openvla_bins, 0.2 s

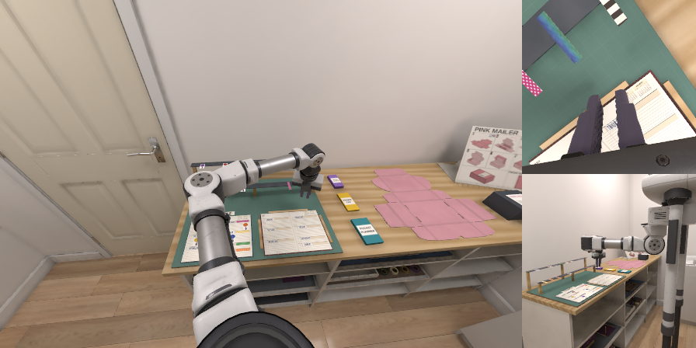R 190 88 750, 8 68 73, 94 20 -29, 15. Base. Camera 1478, 0 -78 -63

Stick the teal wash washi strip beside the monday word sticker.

128 104 148 131 90 99 41 128 128 128
